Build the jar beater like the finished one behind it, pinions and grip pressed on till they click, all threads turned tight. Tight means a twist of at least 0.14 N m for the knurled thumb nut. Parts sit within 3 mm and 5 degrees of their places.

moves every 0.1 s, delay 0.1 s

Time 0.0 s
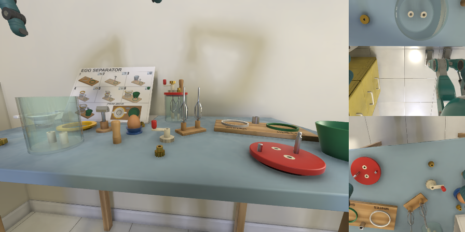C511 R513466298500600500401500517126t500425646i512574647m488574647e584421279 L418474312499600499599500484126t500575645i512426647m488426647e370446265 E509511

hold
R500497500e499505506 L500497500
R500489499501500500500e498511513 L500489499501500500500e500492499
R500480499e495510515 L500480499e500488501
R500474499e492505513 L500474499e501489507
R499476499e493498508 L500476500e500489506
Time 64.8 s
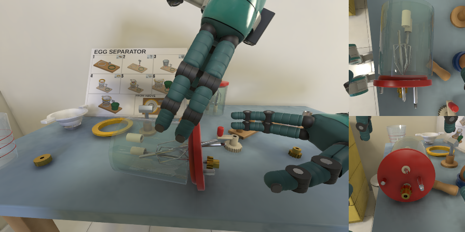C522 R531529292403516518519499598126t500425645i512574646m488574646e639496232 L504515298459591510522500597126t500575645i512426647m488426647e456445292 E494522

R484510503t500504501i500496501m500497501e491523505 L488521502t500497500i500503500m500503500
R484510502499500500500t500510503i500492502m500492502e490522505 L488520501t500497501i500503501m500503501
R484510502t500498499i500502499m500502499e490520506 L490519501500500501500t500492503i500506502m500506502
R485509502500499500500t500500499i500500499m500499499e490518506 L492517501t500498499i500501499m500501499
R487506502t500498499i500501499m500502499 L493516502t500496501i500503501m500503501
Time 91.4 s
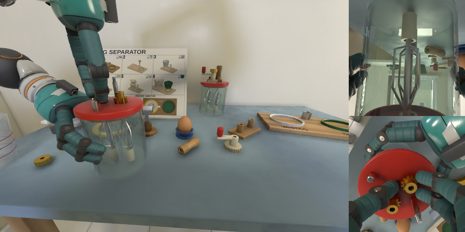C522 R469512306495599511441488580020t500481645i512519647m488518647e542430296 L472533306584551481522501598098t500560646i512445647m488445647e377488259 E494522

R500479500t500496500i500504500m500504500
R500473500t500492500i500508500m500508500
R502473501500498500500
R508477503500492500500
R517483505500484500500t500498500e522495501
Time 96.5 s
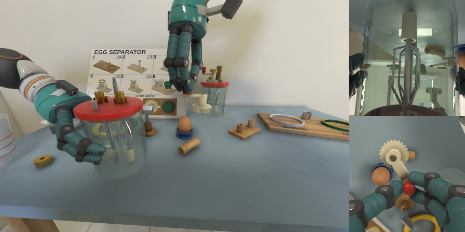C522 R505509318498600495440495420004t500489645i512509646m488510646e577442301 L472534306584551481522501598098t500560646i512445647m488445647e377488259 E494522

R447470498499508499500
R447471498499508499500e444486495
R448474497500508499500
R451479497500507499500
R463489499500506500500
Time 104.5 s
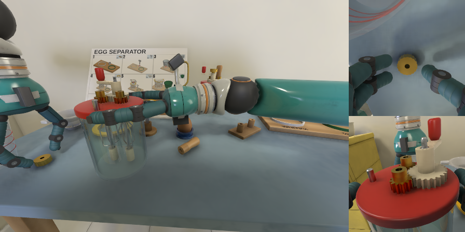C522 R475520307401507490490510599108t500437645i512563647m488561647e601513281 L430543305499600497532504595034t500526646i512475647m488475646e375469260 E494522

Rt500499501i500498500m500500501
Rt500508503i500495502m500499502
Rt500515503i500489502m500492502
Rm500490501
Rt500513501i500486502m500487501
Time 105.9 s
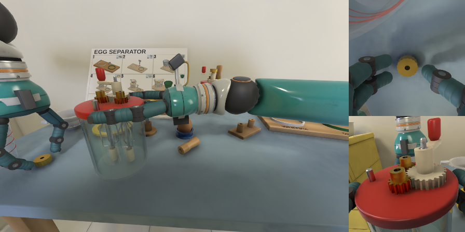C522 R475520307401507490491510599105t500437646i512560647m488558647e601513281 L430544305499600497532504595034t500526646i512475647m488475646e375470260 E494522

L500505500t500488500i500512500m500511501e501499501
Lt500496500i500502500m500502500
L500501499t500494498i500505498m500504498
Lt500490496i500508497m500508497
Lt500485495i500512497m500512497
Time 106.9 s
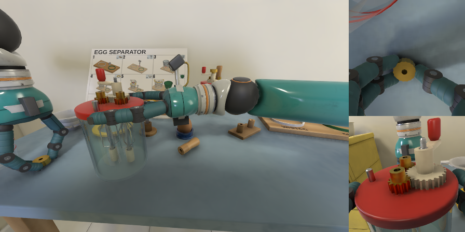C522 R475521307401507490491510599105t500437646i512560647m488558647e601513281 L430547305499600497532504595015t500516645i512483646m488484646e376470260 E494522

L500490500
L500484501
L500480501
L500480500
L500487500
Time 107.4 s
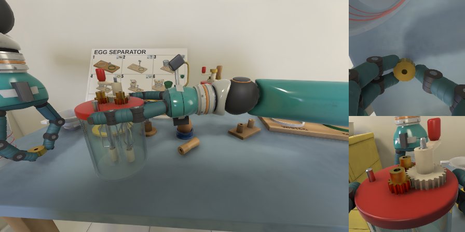C522 R475520307401507490491510599105t500437646i512560647m488558647e601513281 L430540305499600497532503595015t500516645i512483646m488484646e375468260 E494522

hold
hold
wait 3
L500501500
hold
hold
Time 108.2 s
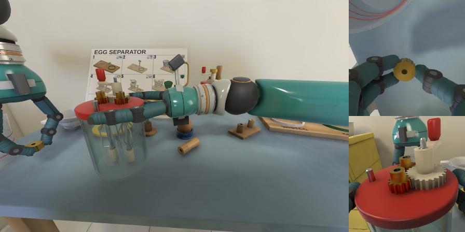C522 R475521307401507490491510599105t500437646i512560647m488558647e601513281 L430538305499600497532504595015t500516645i512483646m488484646e375466260 E494522

Rm500490500
hold
L500498501
L503486501
L507471502500501500500
L516458503500502500500
L525451505500502500500
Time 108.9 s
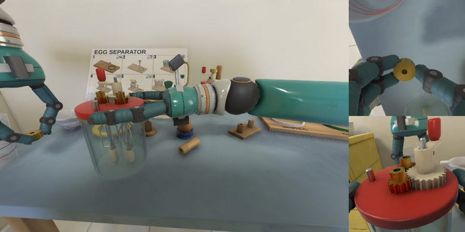C522 R475521307401507490491510599105t500437646i512560647m488557647e601513281 L434526306499600497533503594015t500516645i512483646m488484646e377462261 E494522

L531450507499503500500e519480522
L535451507499503499500
L539453508500503499500
L541456508500504500500
L545461509500504500500
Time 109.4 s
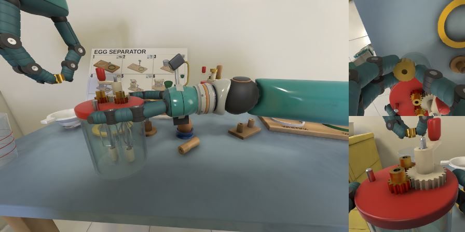C522 R475520307401507490491510599105t500437646i512560647m488557647e601513281 L451502309499600497538503592015t500516645i512483646m488484646e386454271 E494522

L547468509500504499500
L542485508500504499500
L534503507500503500500
L521518504500502500500
L510523502
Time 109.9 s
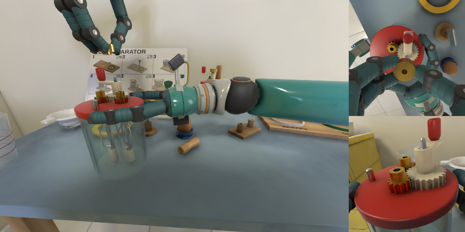C522 R475520307401507490491510599105t500437646i512560647m488557647e601513281 L473494313499600497544504590015t500516645i512483646m488484646e405449284 E494522

L502516500
L500506500
hold
hold
L497501499500500501500
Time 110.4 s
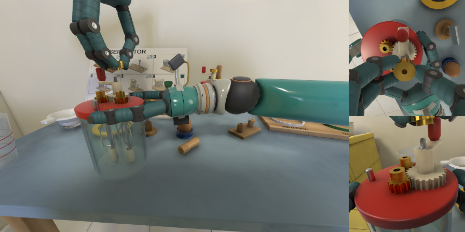C522 R475520307401507490491510599105t500437646i512560647m488557647e601513281 L474499313499600497545503589015t500516645i512483646m488484646e407453286 E494522

L496503498
L497505498501500501500
L499506499t500489496i500511496
L500506500
L500506500
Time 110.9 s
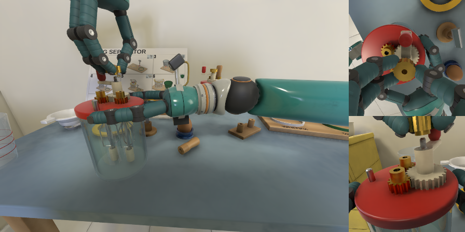C522 R475520307401507490491510599105t500437646i512560647m488557647e601513281 L473502313498600498545503589015t500516645i512483646m488484646e406453286 E494522

hold
hold
hold
hold
L500501500500523500500e502500501
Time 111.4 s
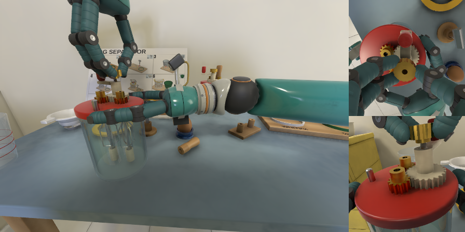C522 R475520307401507490490510599105t500437646i512560647m488557647e601513281 L473503313498600498545503589015t500516645i512484646m488484646e406454286 E494522

L501502500500546501500
L501502499501554501500
L500501499501554500500
L500501499501555500500
L500501499501555500500
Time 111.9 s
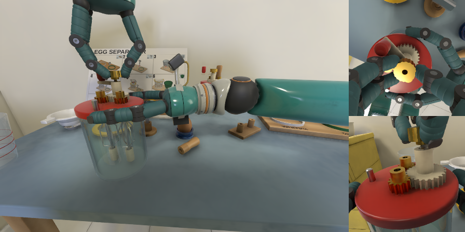C522 R475520307401507490491510599105t500437646i512560647m488558647e601513281 L473503312496600500596503526015t500517645i512484646m488485646e406456286 E494522

L500501499500555501500
L500501498500554501500e498502499
L500501498501555500500
L499501499501555500500
L499501499501555500500
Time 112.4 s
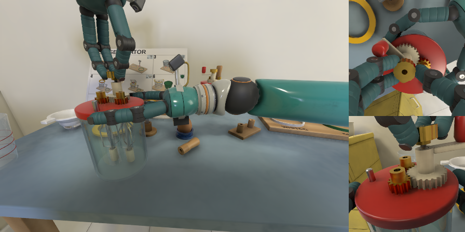C522 R475521307401507490491510599105t500437646i512560647m488558647e601513281 L473504312498600504572504431015t500516645i512484646m488484646e405458286 E494522

L499500499500555500500
L499500499500555501500
L499501499501554501500
L499501499501555500500
L499501500500555500500
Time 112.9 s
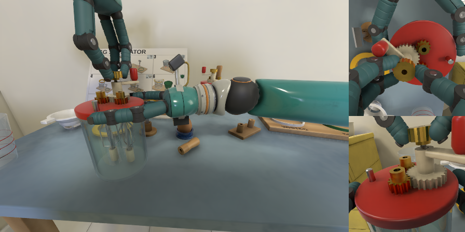C522 R475520307401507490491510599105t500437646i512560647m488558647e601513281 L472504311501600504478504403015t500516645i512483646m488484646e403461285 E494522

L499501500500555500500
L499501500501551500500e498502499
L499500500501532500500
L500500499500512500500
R500500500
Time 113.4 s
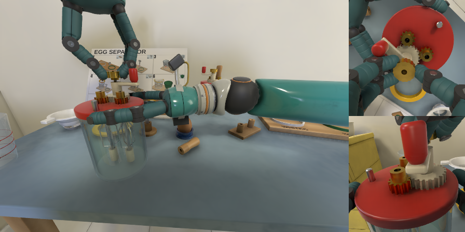C522 R475520307401507490491509599105t500437646i512560647m488557647e601513281 L472504312504600502415505448015t500516645i512483646m488484646e402463285 E494522

hold
hold
L500501499t500493497i500507497m500505498
Lt500498500i500502500m500501500
Lt500501500i500499500m500499500
L500500499500495500500t500503500i500498500m500498500
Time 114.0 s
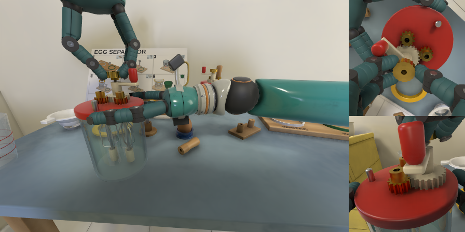C522 R475520307401507490491509599105t500436646i512560647m488557647e601513281 L472504312504600502414504448017t500516645i512482647m488483646e402463285 E494522

L501499500500475501500t500504500i500497500m500497500
L502497500499454501500t500506500i500496500m500496500
L502497500499443500500i500496500m500495500
L501499500499441500500m500497500
L501500500499441500500t500502500i500499500e503492501
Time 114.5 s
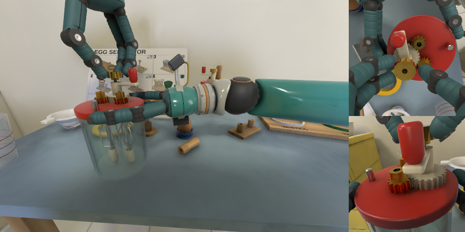C522 R475520307401507490491510599105t500436646i512560647m488557647e601513281 L472503311501600503467503406028t500523645i512477647m488478646e403462285 E494522

L501500501499440500500
L501500501500441500500
L501500500500442500500
L500500500499441499500
L500500501499441499500e502493500
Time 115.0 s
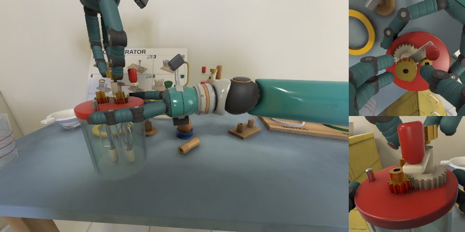C522 R475520307401507490491510599105t500437646i512560647m488557647e601513281 L473503312497600503569504428030t500524645i512477647m488477646e405458286 E494522

Ri500489502m500489502 L500500501499440500500
L500500501499441500500
L500500501499441500500
L500500501500441500500
L500500501500441500500e499492498
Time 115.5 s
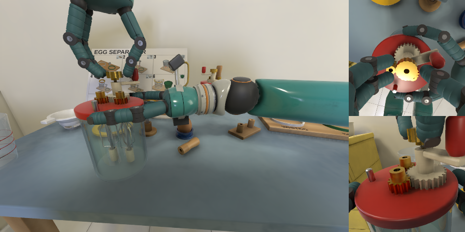C522 R475520307401507490491510599105t500437646i512560647m488557647e601513281 L473503312497600499595504530030t500524645i512477647m488477646e406456286 E494522

L499500501499441499500
L499500501499440499500
L499500500499441500500
L499500500499441500500
L499500500499441500500
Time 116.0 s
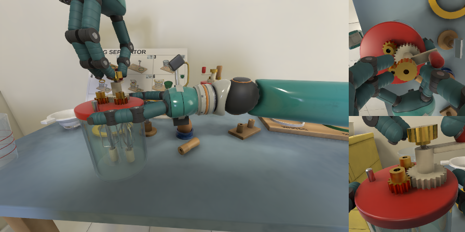C522 R475521307401507490491510599105t500437646i512560647m488557647e601513281 L472503312499600497516503599030t500524645i512477647m488477646e405453285 E494522

L499500500499441500500e496491496
L499500500500441500500
L500500499500441499500
L500499500499441499500t500496500i500504500m500504500
L499500499499441499500t500490500i500505500m500510500
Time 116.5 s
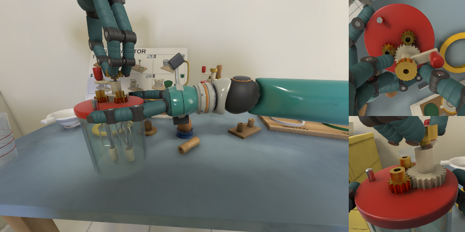C522 R475520307401507490491509599105t500437646i512560647m488557647e601513281 L472502312503600499419503558030t500524645i512477647m488477646e403448283 E494522

L500500499499445500500t500495500i500505500m500506500e499489496
L500500500499466500500t500495500i500505500m500505500
L500500500500487500500t500501500i500505500m500499500
Lt500497499i500501499m500502499
L500500500500504500500t500492497i500505498m500506498
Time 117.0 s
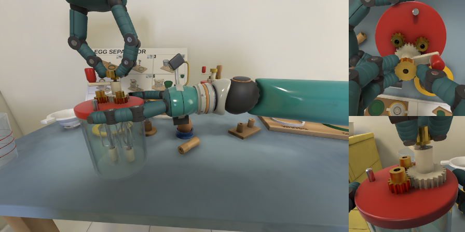C522 R475520307401507490491510599105t500437646i512560647m488557647e601513281 L472503312503600501400503497019t500519646i512483647m488483647e402445281 E494522

L500500500500525500500t500489496i500506498m500508498
L500500501500547500500i500507498m500507498
L500500501501557500500
L501500501501559500500m500507498
L501500500501559501500t500490496
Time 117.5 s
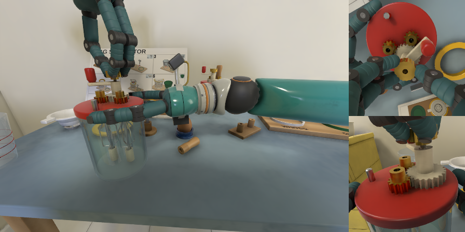C522 R475520307401507490491509599105t500437646i512560647m488557647e601513281 L472503312503600498421504562015t500517645i512484646m488484646e402448282 E494522

L501500500501559501500
L501500500501559500500t500489496i500507498m500508498
L501500500501559500500m500508497e504504503
L501500500501559501500t500488495i500507497
L501500500501559501500
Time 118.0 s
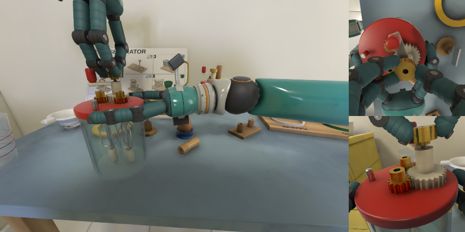C522 R475520307401507490491509599105t500437646i512560647m488557647e601513281 L473503312500600497520503598015t500517645i512484646m488485646e405452285 E494522

L501500499501560500500
L500500499501560500500
L500500499501559500500
L500500499501558501500
L500500499501559501500
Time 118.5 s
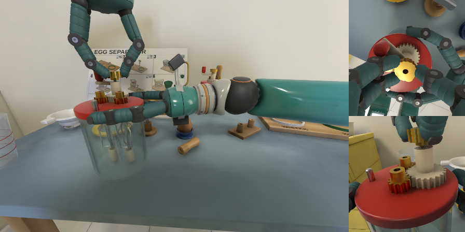C522 R475520307401507490491509599105t500437646i512560647m488557647e601513281 L473503312497600499596503526015t500517645i512484646m488485646e406455286 E494522

L500500499501560500500e498502499
L500500499501559500500
L499500499501559500500t500487495i500508498m500509497
L499500499501559500500i500509497
L499500500501559501500
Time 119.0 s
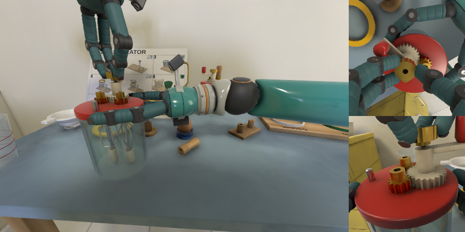C522 R475521307401507490491509599105t500437646i512560647m488557647e601513281 L473503312498600503566504425015t500517645i512484646m488485646e405458286 E494522

L499500500501559501500t500487495m500510497
L499500500500560500500
L499500500500559500500
L499500501501559500500
L500500501501559500500
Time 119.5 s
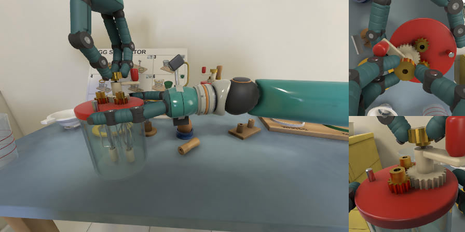C522 R475521307401507490491509599105t500437646i512560647m488557647e601513281 L472503312502600503463504407015t500516645i512484646m488485646e403462285 E494522

L500500501501555501500
L500500500501535501500
L500500500500512500500
Le500496500
L500500500500500500500
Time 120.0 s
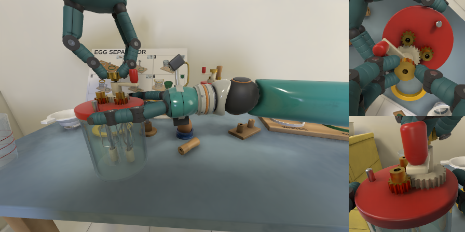C522 R475521307401507490491509599105t500437646i512560647m488557647e601513281 L472503312503600502415504448015t500516645i512484646m488485646e403464285 E494522

hold
Lt500490496i500507498m500508497
Lt500497499i500502499m500503499
Lt500501500i500499500m500499500
Lt500502500i500498500m500498500
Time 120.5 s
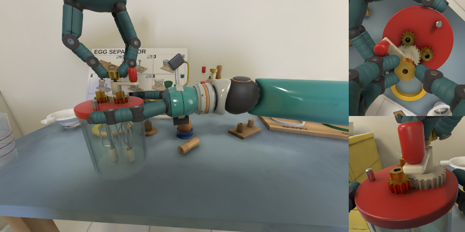C522 R475520307401507490491509599105t500437646i512560647m488557647e601513281 L472503312503600502415504448016t500517645i512484646m488484647e402462285 E494522

L500500500500496500500t500503500i500497500m500497500
L501500500499476500500t500504500i500496500m500496500
L501500499499454500500t500505500i500494500m500494500
L501500499499444499500i500496500
L501499500500441499500
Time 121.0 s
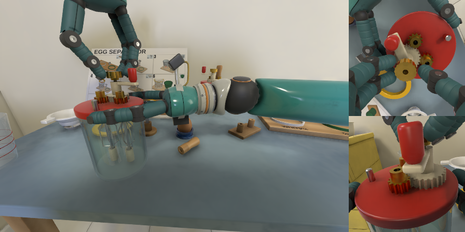C522 R475520307401507490491509599105t500437646i512560647m488557647e601513281 L472503312502600503447503415027t500523645i512478646m488479647e403462285 E494522

Rt500515502i500490501m500489501 L500500500499440500500
L501500500499440500500e503492501
L501500500499441500500
L501500501499441499500
L500501501499441499500
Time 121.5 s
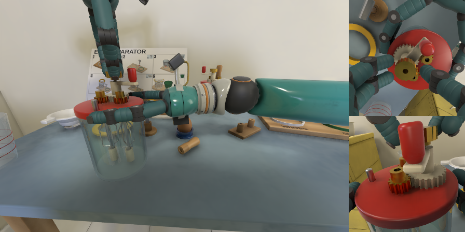C522 R475520307401507490491509599105t500437646i512560647m488557647e601513281 L473503312498600503552504415030t500524645i512477646m488477647e404458286 E494522

L500500500499441500500
L501499500499441500500e502492500
L501500501499441500500
L500500501499441500500
L500500501499441500500
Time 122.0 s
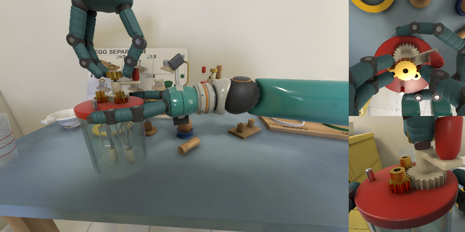C522 R475520307401507490491509599105t500437646i512560647m488557647e601513281 L473503312497600499600503508030t500524645i512477646m488477647e406456286 E494522

L499500501500441500500
L499500501500441500500
L499500501499440500500e497492497
L499500501499440499500
L499500500499441499500
